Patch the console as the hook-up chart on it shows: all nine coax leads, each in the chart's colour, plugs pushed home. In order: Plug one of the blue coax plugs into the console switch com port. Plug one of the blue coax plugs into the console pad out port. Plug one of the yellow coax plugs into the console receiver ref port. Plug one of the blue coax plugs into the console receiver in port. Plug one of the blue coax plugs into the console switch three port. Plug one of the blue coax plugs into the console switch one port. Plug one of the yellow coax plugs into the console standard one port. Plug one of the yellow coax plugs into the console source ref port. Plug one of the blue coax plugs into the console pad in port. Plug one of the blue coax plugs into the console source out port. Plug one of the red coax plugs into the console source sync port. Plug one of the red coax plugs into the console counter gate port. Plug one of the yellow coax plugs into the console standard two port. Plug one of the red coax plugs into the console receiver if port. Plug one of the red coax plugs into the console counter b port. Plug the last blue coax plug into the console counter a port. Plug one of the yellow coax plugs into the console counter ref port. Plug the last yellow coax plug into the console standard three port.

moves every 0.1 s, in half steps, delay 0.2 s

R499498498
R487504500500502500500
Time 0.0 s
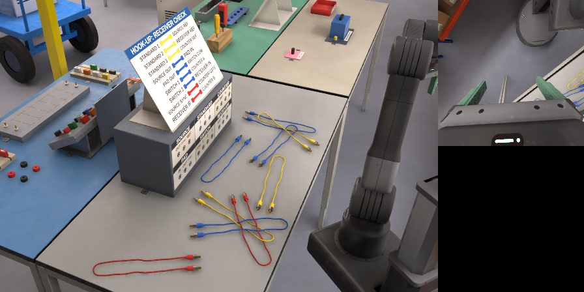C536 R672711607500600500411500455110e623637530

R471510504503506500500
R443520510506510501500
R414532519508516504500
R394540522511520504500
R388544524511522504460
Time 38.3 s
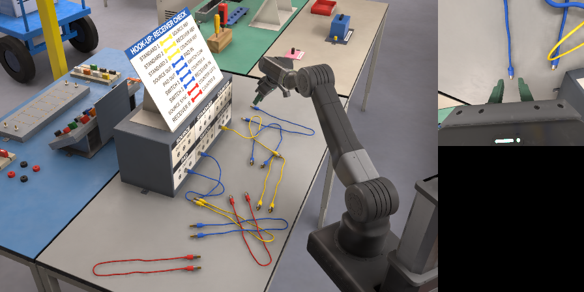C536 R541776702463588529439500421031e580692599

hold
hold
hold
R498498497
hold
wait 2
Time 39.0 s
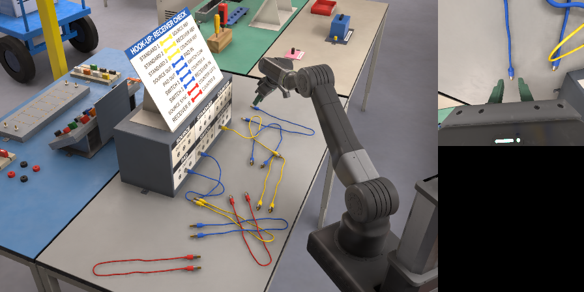C536 R541776702463588529439500421031e580692599

R496510501
R492522503
R494530502
R500528500
R502520499
R500512497500502500470
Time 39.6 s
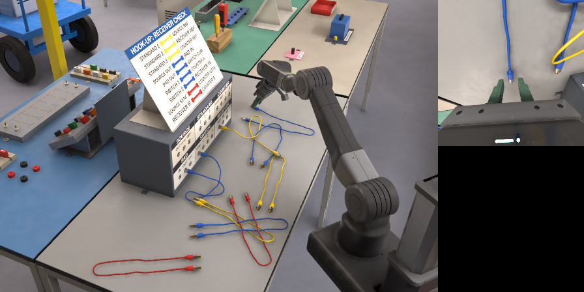C536 R540781703463588529439500421031e579696600

R500506497
R500500497500500500500
hold
hold
hold
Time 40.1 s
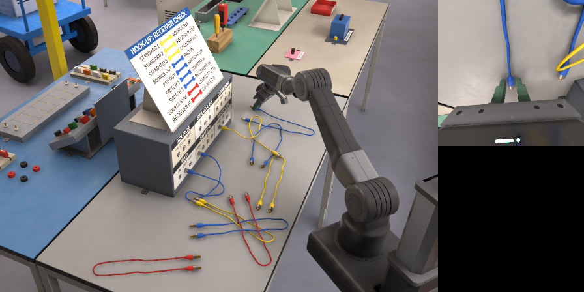C536 R540784703463588529439500421014e579696601

R500496497
R500484497
R498470491500498500500
R492450473500492500500
R483436450500486500500
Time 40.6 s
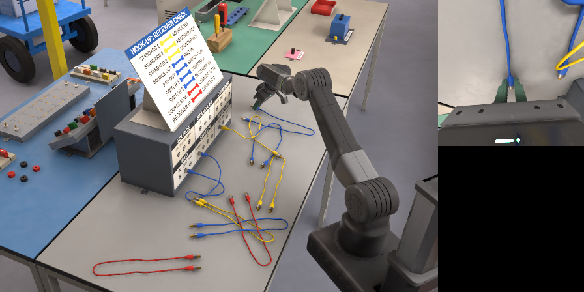C536 R540782702463588529439500421014e579694600

R474446422500482500500
R467466402500480500500
R463478393499482498500
R463480393499484498500
R464480392500488500500
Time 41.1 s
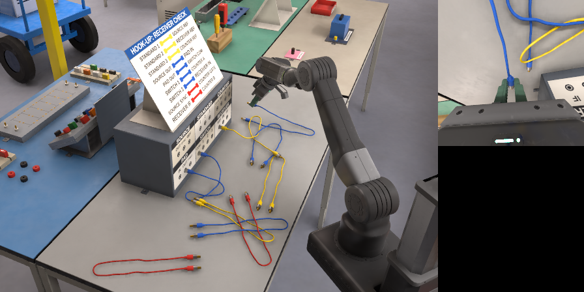C536 R534771687459588524450500414014e579679590

R464482392498490501500
R461490397498492501500
R456500411
R453512440499498498500
R454520472
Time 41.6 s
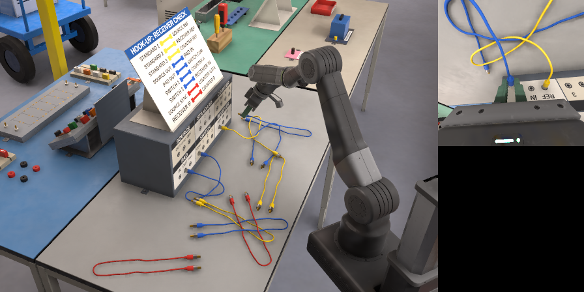C536 R524766658457588519460500409014e576664573

R465520494
R480512500
R493504500
hold
hold
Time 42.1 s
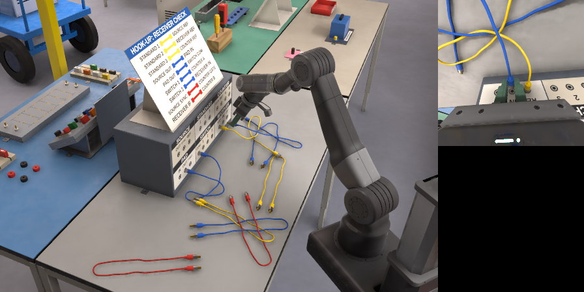C536 R513771650458589518460500408014e570664570

hold
hold
hold
R503498500
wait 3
R494498502501500502500
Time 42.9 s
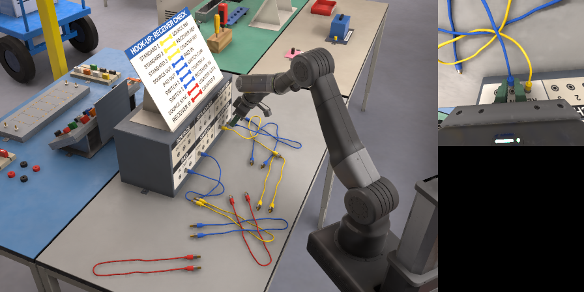C536 R513771650457589518460500408014e570665570

R488498504501500504500
R485498504
R488500504501500502500
R486500505
R485498506
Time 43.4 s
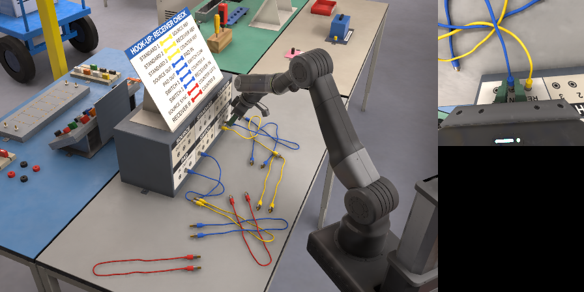C536 R510771652456588519460500408014e569666571

R483498508
R480498507
R482498509
hold
R497498502
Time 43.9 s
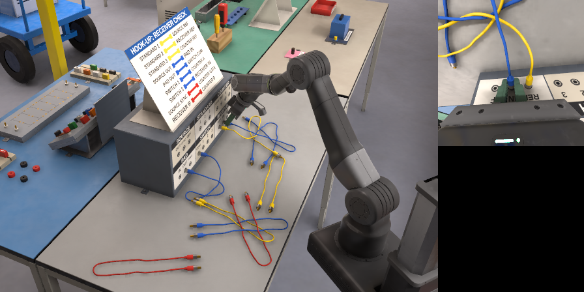C536 R508771653457588518461499408014e567668572

R502498499
R503498498
hold
hold
R502498499500500500517
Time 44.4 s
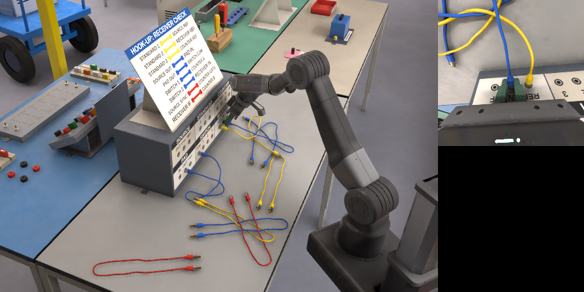C536 R507771653456588519460500408014e567667572

hold
hold
hold
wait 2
R505490496
R510476497
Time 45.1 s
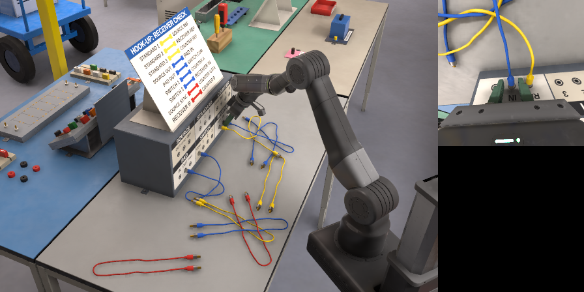C536 R507771653456588519460500408031e567667572

R526466511500506500500
R547462533500516500500
R562472556500524500500
R567490577499530498500
R566508585499532498500
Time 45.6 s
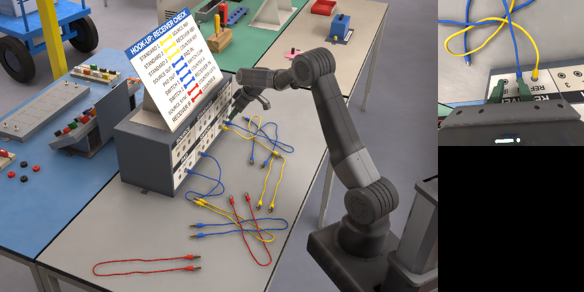C536 R516763660458588524451500413031e573664572

R562518583500530497500
R551530565502524499500
R529548536500514500500
R512550513500508500500
R502536503
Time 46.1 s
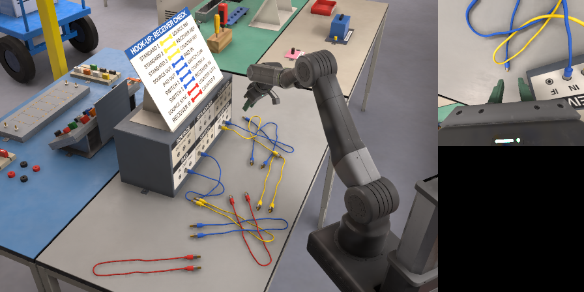C536 R530769678465588532432500426031e575671581

R500518497
hold
hold
hold
hold
R494510502500500500496
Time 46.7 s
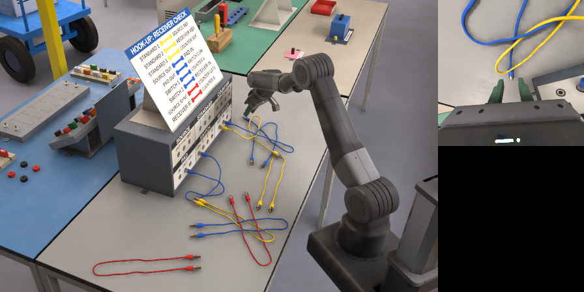C536 R531776679466588532431500428031e574675584

R488522504500502500500
R490530503
R497528500
R502522499
R502514499500500500473
R502506499
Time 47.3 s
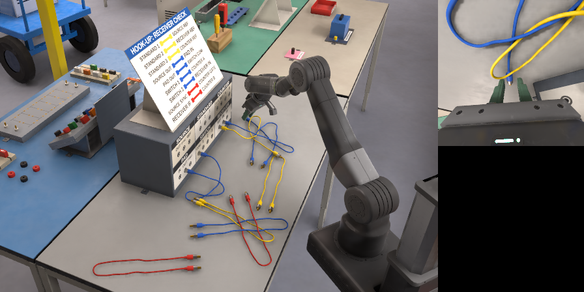C536 R529782680467588533430500428027e572679586

hold
hold
R502500499
R503490500500498500500
R505482506500492500500
R508478521501480502500
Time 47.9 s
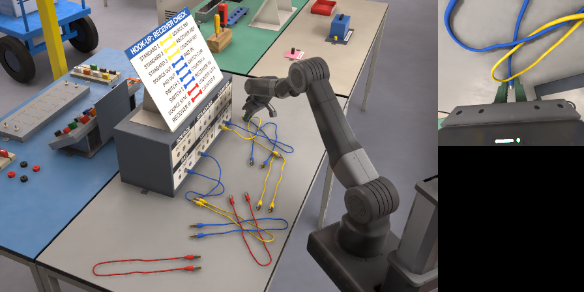C536 R529784680467588532430500428014e572680587

R514484535501468502500
R522490546500460500500
R536492548500458500500
R559490536500472500500
R579488519500486500500
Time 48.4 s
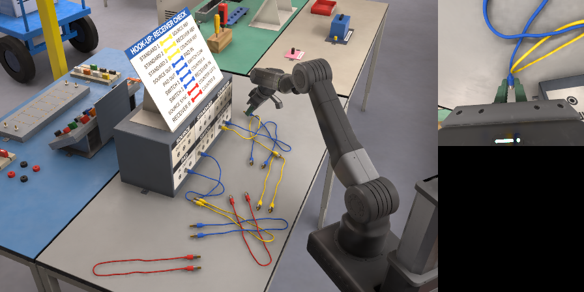C536 R532780687460588524448500415014e576685593

R586482491
R581476465
R547466433
R505460409
R462466399
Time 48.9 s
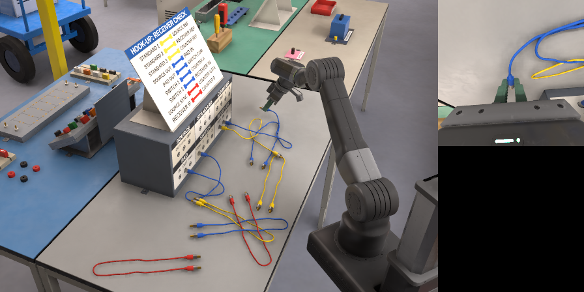C536 R552777689457588519460500408014e588682595

R436478398
R426486401
R424486402
R423486400
R425488399
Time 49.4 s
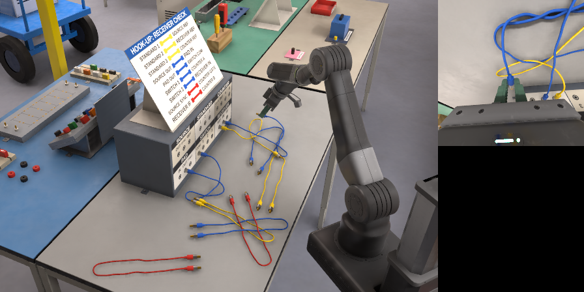C536 R540769661457588519460500408014e583662574

R426490401
R425492403
R424496412
R424502422
R431512447
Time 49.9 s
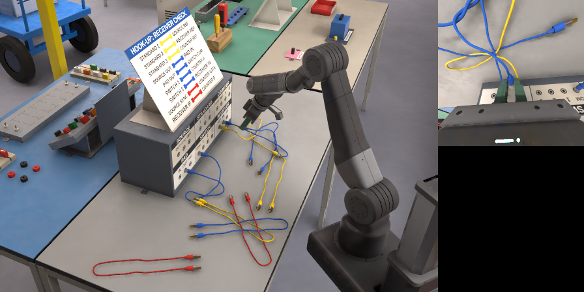C536 R521767637457589519460500408014e576655560

R441518474
R458518494
R478512501
R493504500
hold
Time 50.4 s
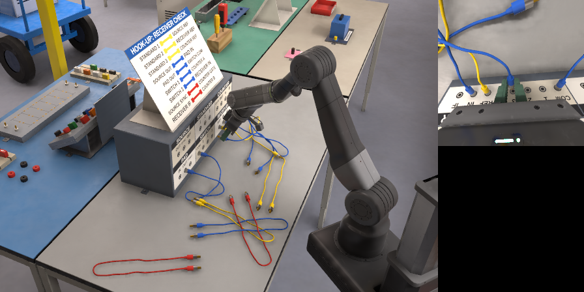C536 R503770625458589518460500408014e567657555

hold
hold
hold
hold
hold
hold
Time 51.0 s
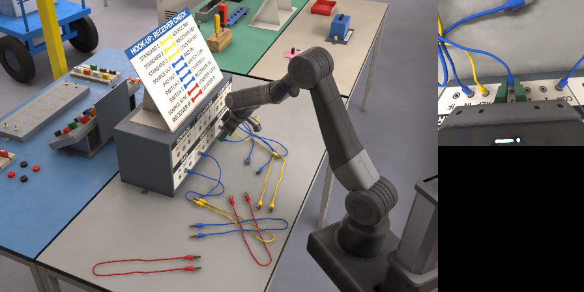C536 R502771625457589518460500408014e566658556

hold
hold
R494498502498500497500
R486496505497500492500
R485498506
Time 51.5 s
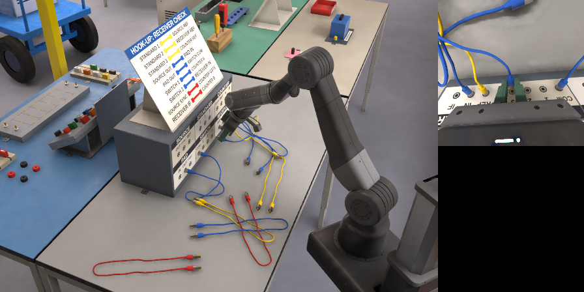C536 R501771625458589518461500408014e566658556

R489498506
R489498506
R486498505
R483498508
R480498510
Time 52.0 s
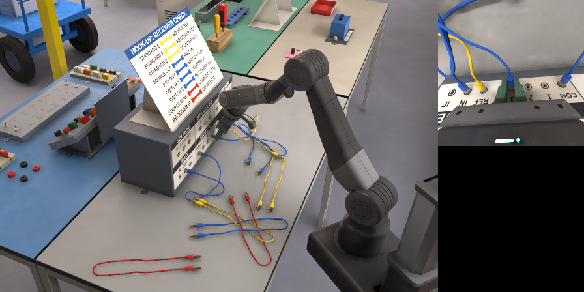C536 R498771627461590517461500408014e563660557

R482500509
R485500506
R495498504
R500498500
R502498499
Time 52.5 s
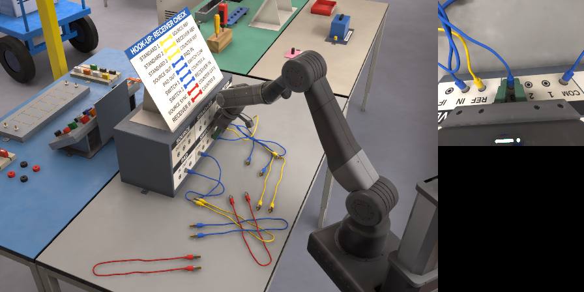C536 R496771628461591516461500408014e562662558

R502498499
hold
hold
R502498499500500500516
hold
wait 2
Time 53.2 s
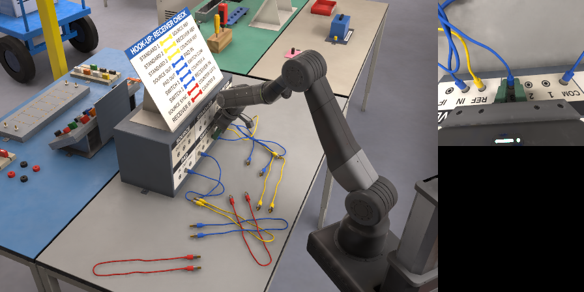C536 R496771628461591517461500408014e562661557

hold
hold
R506490498
R511476494501498502500
R522462489501486502500
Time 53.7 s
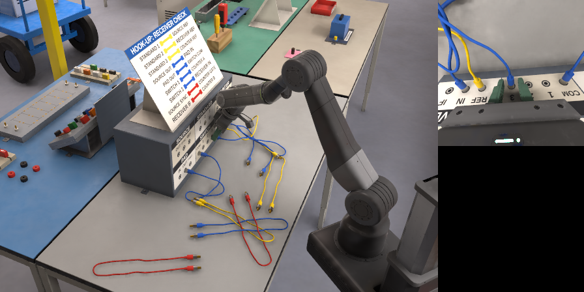C536 R496771628461590517461500408030e562661557

R534454482500466500500
R542460479498452501500
R542476479500444503500
R540488477500438503500
R540494477500436500500
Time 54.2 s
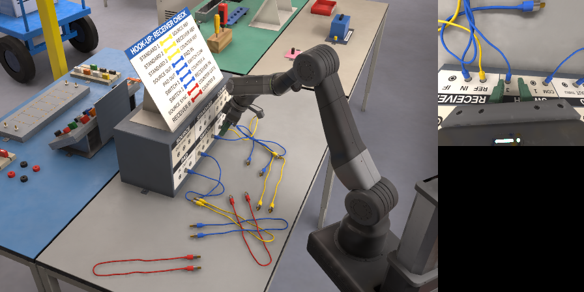C536 R504761624457590506487500401030e570656555

R540494477500434500500
R541496475498432501500
R542496476498432501500
R542496476498432501500
R542494476498432501500
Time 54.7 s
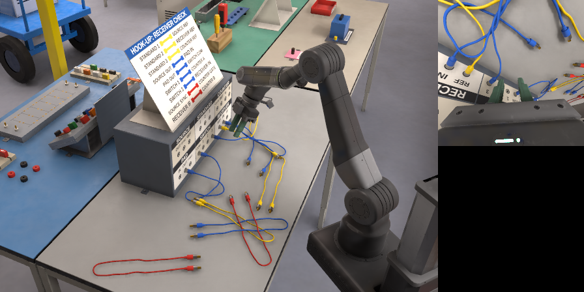C536 R515760618460589479547500412030e574656560

R542496476498432501500
R543498478498432501500
R543500478497432500500
R537506480499440498500
R531516482500450500500
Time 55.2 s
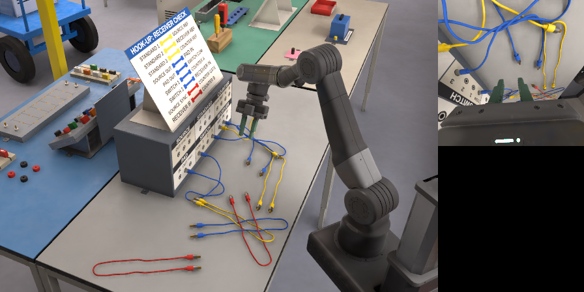C536 R526759612480589458591500458030e574659564

R522520486498466501500
R512522493500482500500
R506518498
hold
hold
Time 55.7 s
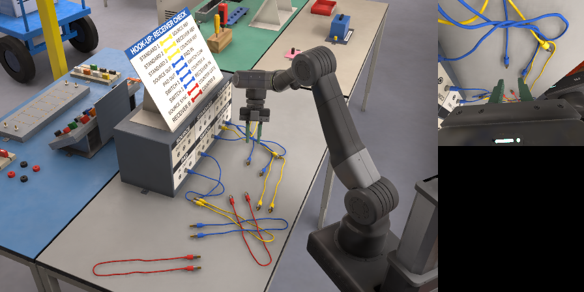C536 R532764608496588453600500491030e570661566

R502498499500500500500
hold
R496506495500506500500
R487518492498516501500
R486540491497518500500
R491568494500512500500
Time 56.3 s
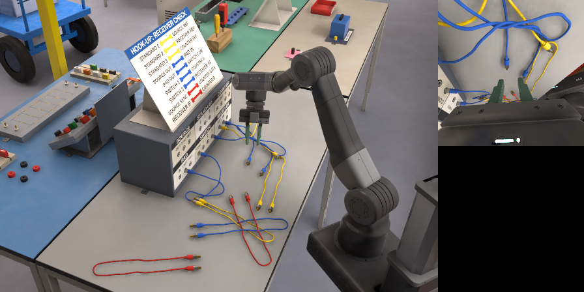C536 R530767608493588453599500486030e570662566

R495574496500506500500
R498556497
R500536497
R503520498
R502510499501500502470
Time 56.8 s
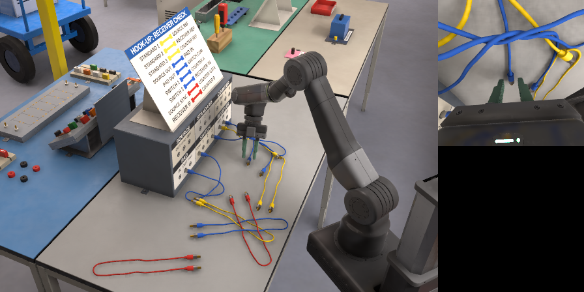C536 R529783607491588453598499480030e565669572

R502504499
R502500499500500500500
hold
hold
hold
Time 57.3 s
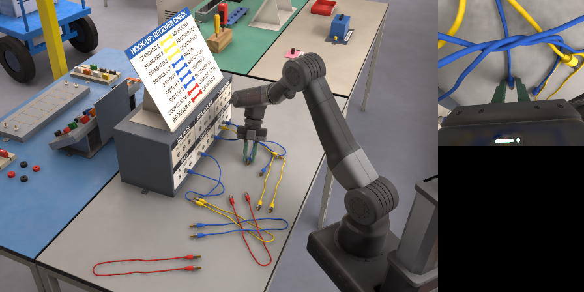C536 R529784607491588453598500480014e565670572

R502490499
R502476499500502500500
R495456496500514500500
R484440495500534500500
R474442495500552500500
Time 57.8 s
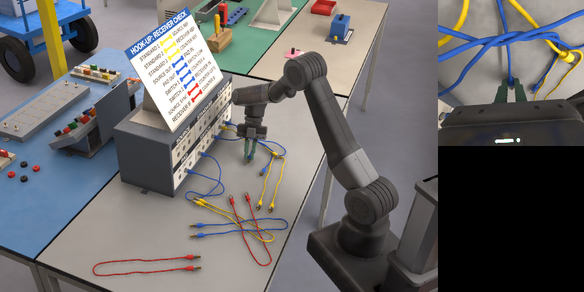C536 R529781607490588453598500478014e566668571

R466460495500564500500
R464478495500570500500
R462484493500570500500
R462486493501570502500
R462488493503572500500
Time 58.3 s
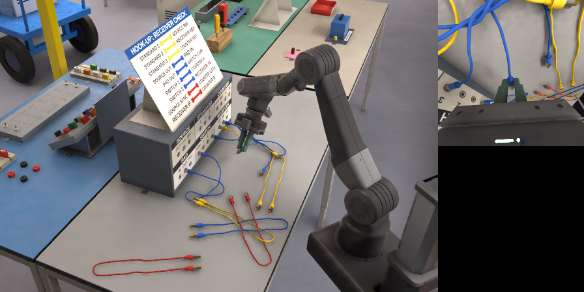C536 R519770606465588468567499426014e573657561

R464488495502572499500
R466490495500570500500
R466492495500566500500
R466492495500562500500
R468496497500558500500
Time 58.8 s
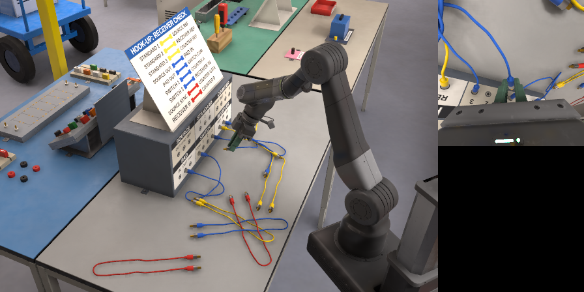C536 R510767605453588494513500401014e574652552

R467500500500552500500
R465508504500542500500
R460514507500530500500
R463516510501518502500
R474514509501508502500
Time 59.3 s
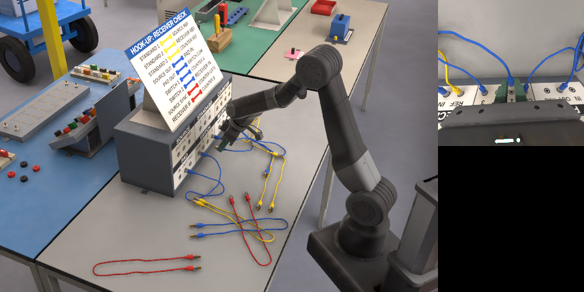C536 R500768605456589515466499406014e569651544

R489508506
R497500502500502500500
R502498499
hold
hold
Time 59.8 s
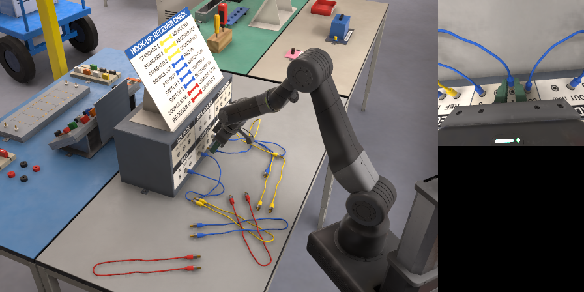C536 R494771607457588518460500408014e564654546

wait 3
R494498502
R486498505
R486498505
R489498506
R488498504
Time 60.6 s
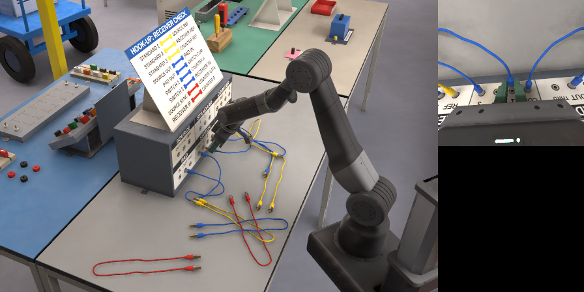C536 R493771607457588518460500408014e563655546

R486498505
R483498508
R480498510
R482498509
hold
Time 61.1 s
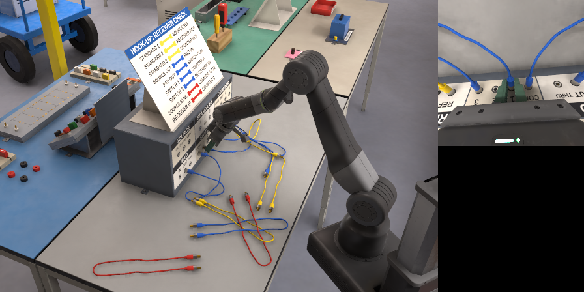C536 R490771609458589518460500408014e561657547

R495498504
R500498500
R503498500
hold
hold
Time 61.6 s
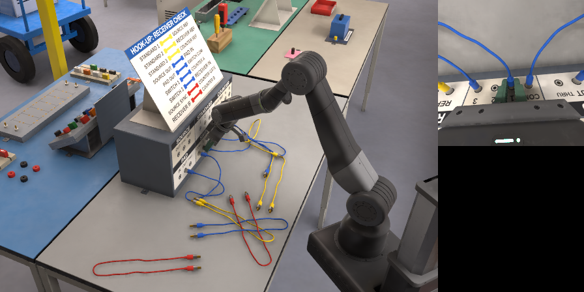C536 R489771609458589518460500408014e560657547

hold
hold
R502498499500500500516
hold
hold
hold
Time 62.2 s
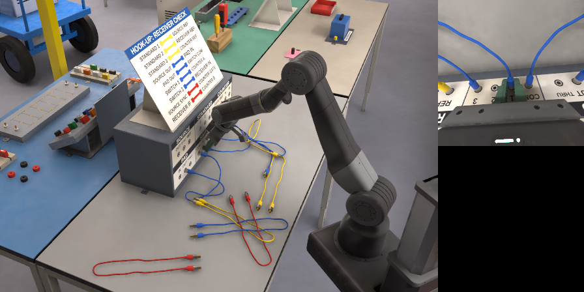C536 R489771609458589518460500408014e560657547

hold
hold
R505490496
R510476493
R512462473500504500500
R513454443500508500500
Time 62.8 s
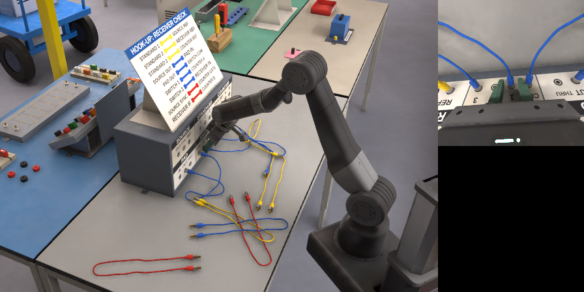C536 R489770609457589518460500408030e561657547

R508462417501512502500
R500480403501514502500
R493496400500516500492
R491500402500516500500
R491500402500516500500
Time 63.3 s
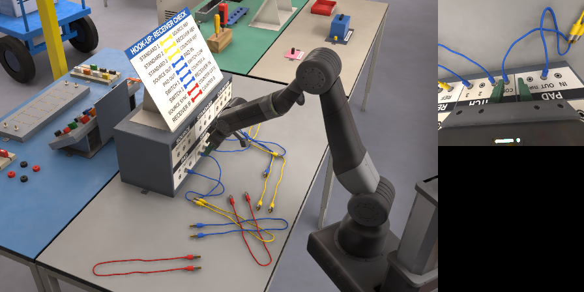C536 R490762590459588523452500413030e567649534

R493500403500514500500
R494502405498514501500
R494504405498516501500
R494510415498514501500
R495520434498510501500
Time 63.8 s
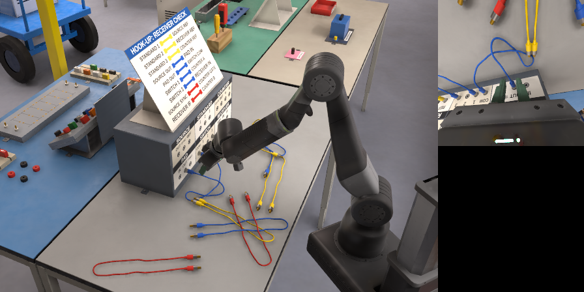C536 R487763560464588529438501421022e568646518

R499528458498506501500
R501526482
R502516496
R502506499500500500500
hold
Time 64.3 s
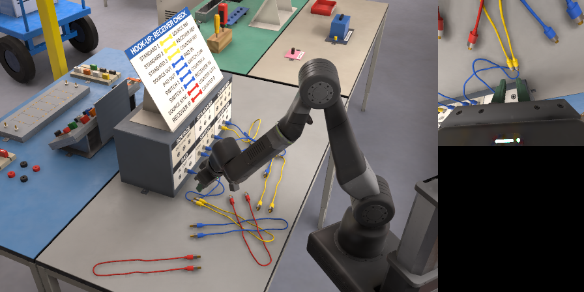C536 R486768550465588531434500425022e564647515

hold
hold
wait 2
R502498503
hold
hold
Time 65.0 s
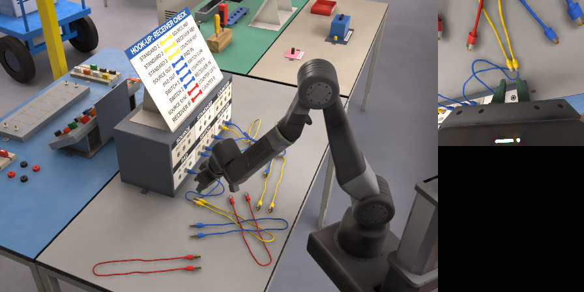C536 R486769550465588531434500425022e563648515

hold
R519500498501492502500
R533504498501484502500
R532516499501484502500
R522530499501488502500
